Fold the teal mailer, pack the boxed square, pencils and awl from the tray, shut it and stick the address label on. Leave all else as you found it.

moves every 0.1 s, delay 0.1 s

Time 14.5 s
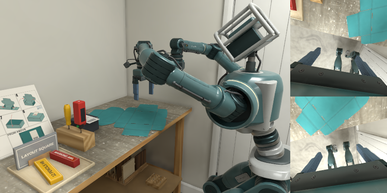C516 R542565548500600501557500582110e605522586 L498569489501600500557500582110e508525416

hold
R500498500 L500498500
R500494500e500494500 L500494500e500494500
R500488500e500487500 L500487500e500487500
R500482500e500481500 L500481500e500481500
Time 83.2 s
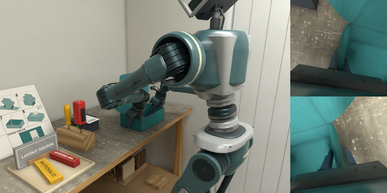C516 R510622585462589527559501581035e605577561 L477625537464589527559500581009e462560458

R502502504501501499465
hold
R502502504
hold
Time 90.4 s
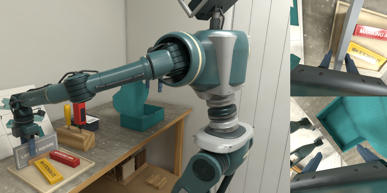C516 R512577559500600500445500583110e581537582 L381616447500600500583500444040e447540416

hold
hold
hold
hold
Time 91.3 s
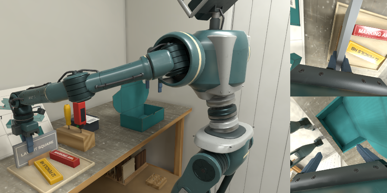C516 R512577559500600500445500583110e582537582 L381611447500600499582500443014e447539415

L524471484503500503500
L536481478504501504500
L544487480506502504500
L550491488507502505500
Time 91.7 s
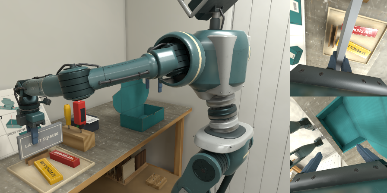C516 R512577559500600500445500583110e581537582 L393601440494600504582507443014e451532395

L552492498508502506500
L552495510508502507500
L550497520509502508500
L548498529510503508500
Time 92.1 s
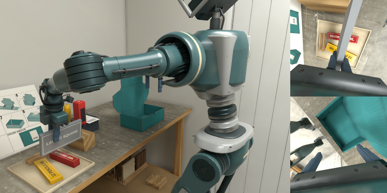C516 R512577559500600500445500583110e581537582 L414598441484598515579522442014e463522376

L544498535510503508500
L540499539510503508500
L537500543510503509500
L535500545510502509500
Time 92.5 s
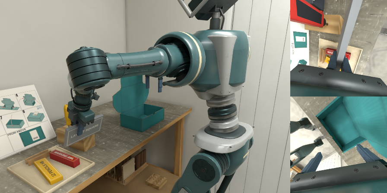C516 R512577559500600500445500583110e581537582 L432597456473592529572540443014e466519372

L534499546510502509500
L533499545510503509500e483522526
L532499546510503509500
L530497548510503510500
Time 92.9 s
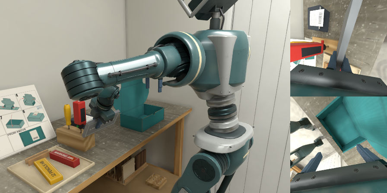C516 R512577559500600500445500583110e581537582 L446597476462582542564556448014e460527380

L531499548510503510500
L531497548511503510500
L531497548511503510500
L530496548512503511500e500540550
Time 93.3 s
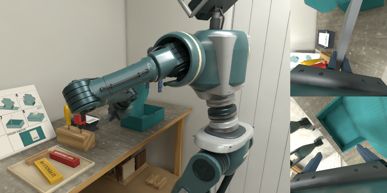C516 R512577559500600500445500583110e581537582 L458596496453569555553572455014e453542397

L530495547512503512500e505538551
L531494547512503512500e510536550
L532494547512503512500e515534549
L533493546513504513500e518530548
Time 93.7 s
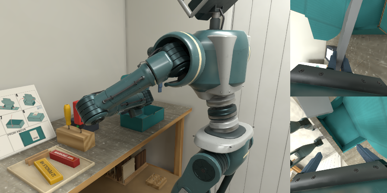C516 R512577559500600500445500583110e581537582 L471594516445550567537587467014e454559418

L533491545514504513500e521526546
L535490544515504514500e523522544
L536488544515504515500e526518543
L537487543515505515500e527514543
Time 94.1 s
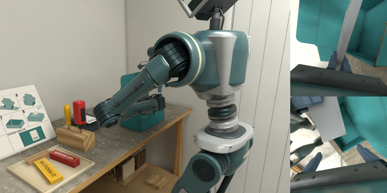C516 R512577559500600500445500583110e581537582 L485591536441523577517597484014e463570438

L535487538515505514500e526510538
L523492524510503509500
hold
L500499500
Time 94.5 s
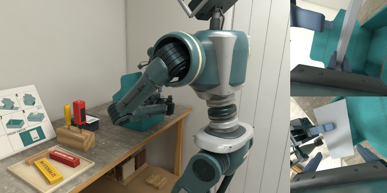C516 R512577560500600500445500583110e581537582 L497587549443500582501600500014e473575453

hold
R499502500 L499500500500500501500
R493513499500499500500
R486525498500498500500
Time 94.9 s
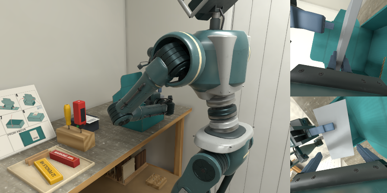C516 R512578559500600500445500583110e581537582 L496587549443500582500600500014e473575453

R489527498500498500500
R496521499 L500499500
R500511500
hold
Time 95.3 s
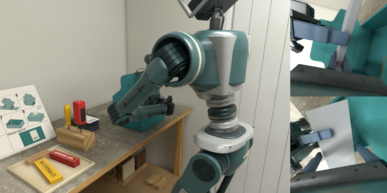C516 R508588559500600500443500582110e579542581 L496586549443500582500600500014e473575453

hold
R500499500500500500460
R500499500500500500460
R500500500500500500460
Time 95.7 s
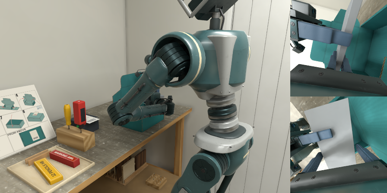C516 R508588559500600500443500582102e579542580 L496586549443500582500600500014e473575453

R500500500500500500460
R500500501500500500490
R500500501500500500490
R500500501500500500490
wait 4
L500500499500501500518
